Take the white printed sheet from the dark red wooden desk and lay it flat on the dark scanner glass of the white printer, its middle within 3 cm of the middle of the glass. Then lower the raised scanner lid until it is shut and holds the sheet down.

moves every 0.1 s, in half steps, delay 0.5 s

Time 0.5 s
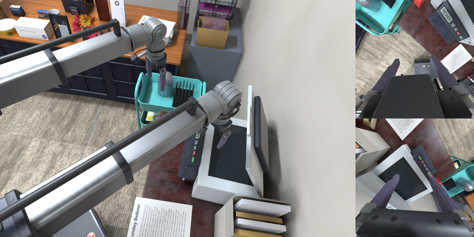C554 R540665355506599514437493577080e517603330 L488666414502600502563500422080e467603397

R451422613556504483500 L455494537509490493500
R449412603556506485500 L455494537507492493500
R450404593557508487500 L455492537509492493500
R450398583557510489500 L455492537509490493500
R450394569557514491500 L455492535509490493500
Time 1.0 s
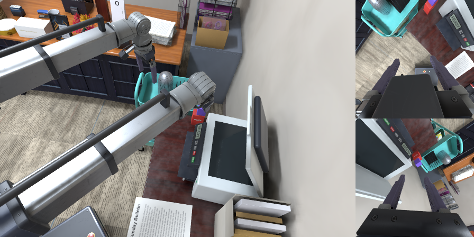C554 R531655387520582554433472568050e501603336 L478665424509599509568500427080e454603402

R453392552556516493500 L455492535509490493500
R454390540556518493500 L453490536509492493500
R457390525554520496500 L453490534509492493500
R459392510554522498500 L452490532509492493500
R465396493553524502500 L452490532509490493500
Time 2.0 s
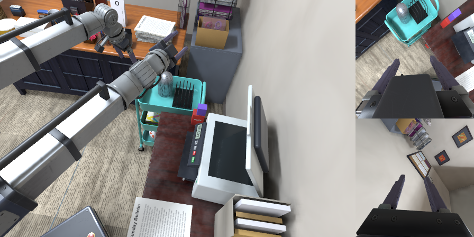C554 R509609415547510588440430540050e466603339 L456663442519595524579500438080e429603407

R480458414541538514500 L447488526511492494500
R479470406539540516500 L449488526509492495500
R478486398535540519500 L447486524509490495500
R475500393531542519500 L449486522509490495500
R472514385530544522500 L447484521511490494500
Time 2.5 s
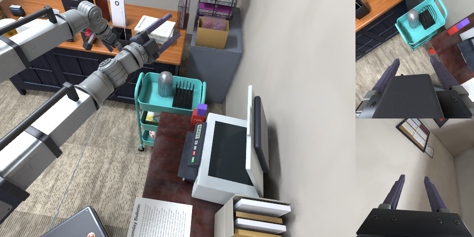C554 R503592403569482570454414524050e449603336 L444661450522592533583500445080e417603408

R467526380526546524500 L447484521511492494500
R462538376522546527500 L447484521509490495500
R454548374518546527500 L447484521510490496500
R445558369515548530500 L446484519512490496500
R437564366511548531500 L446484517512492496500
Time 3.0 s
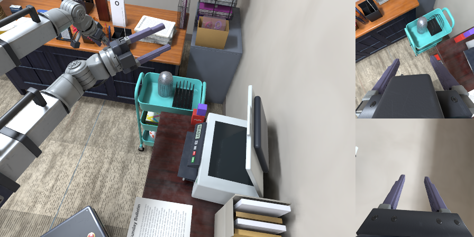C554 R497590379591479537474404510050e432603332 L431658456523588542587500451080e405603408

R429568367507548531500 L444484515511490494500
R418570367503548532500 L446484515511490494500
R416564376499546531500 L447484512510490496500
R418556387496540529500 L453486511510492496500
R431544410496532525500 L463486508508494499500
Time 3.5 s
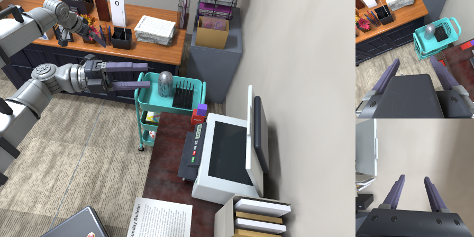C554 R485602348600498498498400500050e417603325 L418655461523583551591500458080e393603406

R447532433497524519500 L474490504506496499500
R469518460498516510500 L484492502504496499500
R487508482
hold
hold
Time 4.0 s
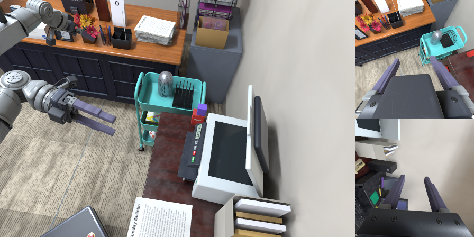C554 R466616320591521465521402497050e406603317 L406652464523578559594500465080e383603404

hold
hold
hold
R502498498
R504498497
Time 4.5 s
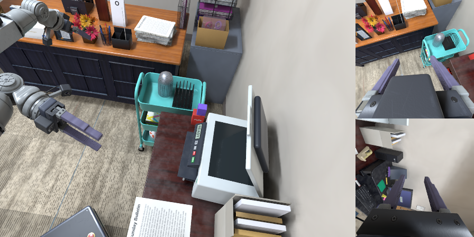C554 R461619315588525459525403497050e404603316 L404651465522577561594500466080e382603403

hold
hold
L502498498
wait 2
R502502498 L502500498
R502510498e500510500 L502506498e500510500
R500518498e500518500 L502516498e500518500
R500524498e500526502 L502524498e500526500
R502532498e500532502 L502530498e500532500
R502538498e500540502 L502536498e498540500
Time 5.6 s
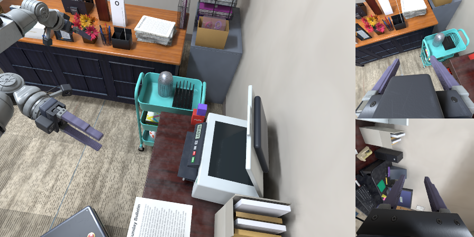C554 R462618315588524458525403497050e405603316 L404651465522577561594500466080e382603403

R502546500e500544502 L500544500e498544502
R500552500e500548502 L500550500e501548504
R502558500e502550500 L500556500e501550506
R502560498e502550500 L502560498e503550506
R502558498e502550500 L502558498e501550506
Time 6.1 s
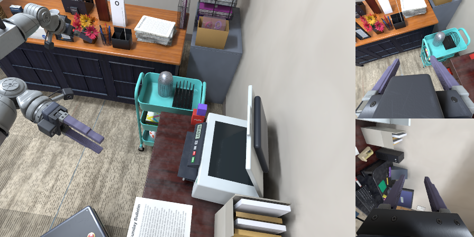C554 R462624315588525459525403497050e405609316 L404657464522577561594500466080e382609403

R500556498e500550500 L502556498e500550502
R500556498e500550500 L502556498e500550502
R502554498e500550500 L502554498e500550500
R502556498e502550500 L502556498e500550502
R502554498e502550502 L500556498e500550502
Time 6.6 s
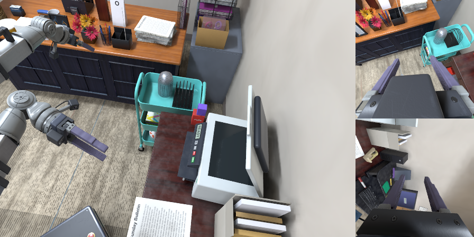C554 R462637315587526459527404496050e405622316 L404669465521578559594500466080e382622404

R502556498e500550502 L500556500e498550502
R502554500e500550502 L500554500e498550502
R500554500e500550502 L502556498e500550502
R500552498e500550502 L502554498e500550500
R500552498e500550500 L502554498e500550500
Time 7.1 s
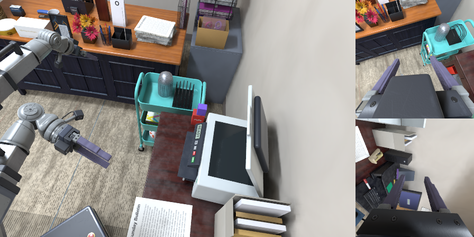C554 R462650315587526459527404496050e405634316 L404682464521578559594500466080e382634404

R502554498e502550500 L502554500e500550502
R502556500e502550502 L502556498e500550502
R502556498e502550500 L502556498e500550502
R502552498e500550500 L500554498e498550500
R502552498e500550500 L500554500e498550500
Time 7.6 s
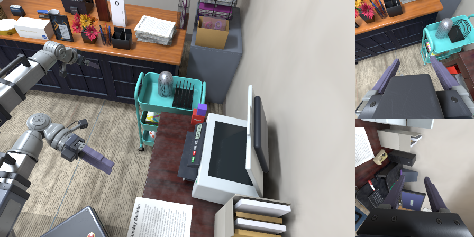C554 R462662315587526459527404496050e405647316 L404695464521578559594500466080e382647404

R500554500e500550502 L500554500e498550502
R500554500e500550502 L502554500e500550502
R500554498e500550500 L502554498e500550500
R502552498e500550500 L502554498e500550500
R502556498e502550500 L500556498e500550502
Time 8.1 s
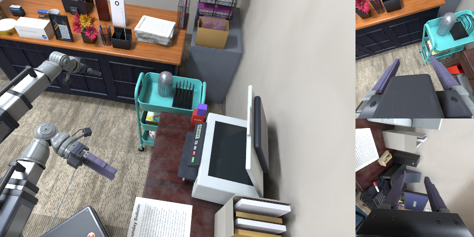C554 R462675315587526459527404496050e405659316 L404707464521578559594500466080e382659404

R502554500e500550502 L500554498e500550502
R502554498e500550500 L500554500e500550502
R500554498e500550500 L502554500e500550502
R500554498e500550500 L502554500e500550502
R500554500e500550502 L502556498e500550502
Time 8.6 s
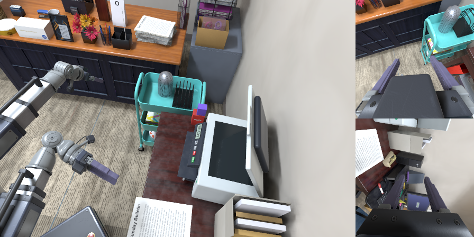C554 R462687315587526459527404496050e405672316 L404719464521578559594500466080e382672404

R502554500e500550502 L500554498e500550500
R502554498e502550502 L500554498e500550500
R502554498e502550500 L500554498e500550502
R500552498e500548500 L502552500e500548500
R500548500e500550502 L502548500e500550498
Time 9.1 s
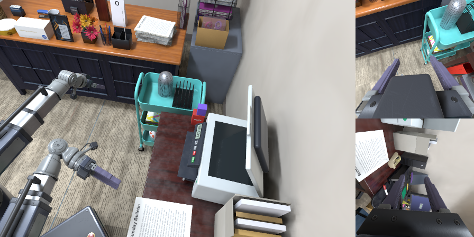C554 R462700315587526459527404496050e405684316 L404732465521578559594500466080e382684404

R500540500e498548502 L502540500e497548494
R502532500e500538502 L500532498e497538494
R502522498e500524500 L500520498e498524498
R502512498e500514500 L500512498e500514500
R500506498
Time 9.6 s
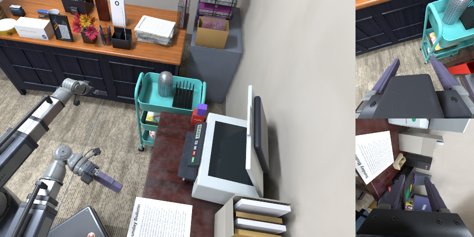C554 R462712315587526459527404496050e405697316 L404744465521578559594500466080e382697404

hold
hold
L502498500
hold
hold
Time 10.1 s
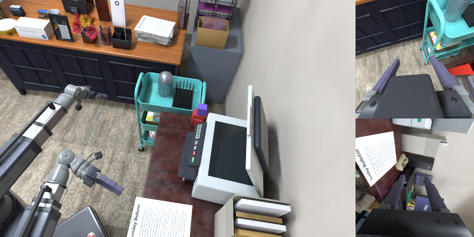C554 R462718315588524459525403497050e404703316 L404751464522576561594500466080e382703403

R502500500
R502506500e500508502 L500506498e498508500
R502518500e500518502 L500516498e498518500
R502530498e500532500 L500528498e498532500
R500540498e500540500 L502538500e500540500
R500550498e500546500 L502548500e501546504
R500560500e502550500 L502558500e503550508
R502562500e502550500 L500560498e501550508
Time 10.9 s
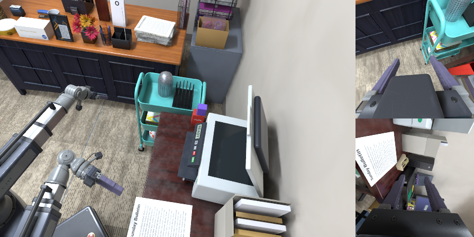C554 R462719315588524459525403497050e404704316 L404752464522577560594500466080e382704403

R502558498e502550500 L500558498e501550506
R502554498e500550500 L500554498e500550502
R500554498e500550500 L502556500e501550504
R500554500e500550502 L502554500e500550502
R500554500e500550502 L502554500e500550502
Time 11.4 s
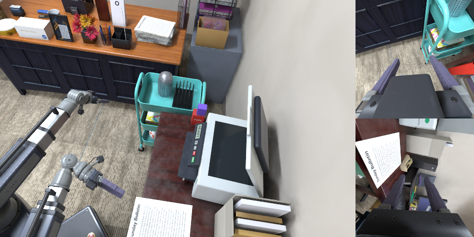C554 R462730315587526459526404496050e405715316 L404763464521577560594500466080e382715404

R502552500e500550502 L500552498e500550500
R502556498e502550500 L500556498e500550502
R502556498e502550500 L500556500e500550502
R500554498e500550500 L502554500e500550502
R500554500e500550502 L502554500e500550500
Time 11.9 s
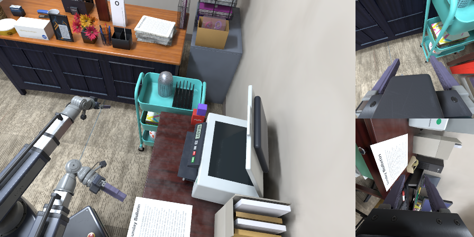C554 R462743315587526459527404496050e405728316 L404776464521578559594500466080e382728404

R500554500e500550502 L502554498e500550500
R502554500e500550502 L500556500e500550502
R502554498e500550500 L500554498e498550502
R500552498e500550500 L500554500e498550500
R500550498e500550500 L500550498e498550498
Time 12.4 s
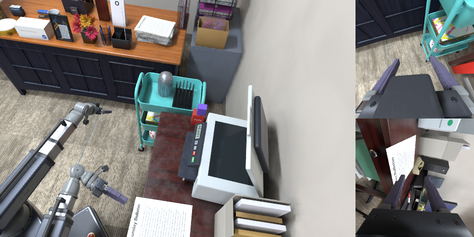C554 R462756315587526459527404496050e405741316 L404788464521578559594500466080e382741404

R500544500e498550502 L500544500e497550496
R502534500e500542502 L500534500e497542494
R500520500e500524502 L502520500e500524498
hold
hold
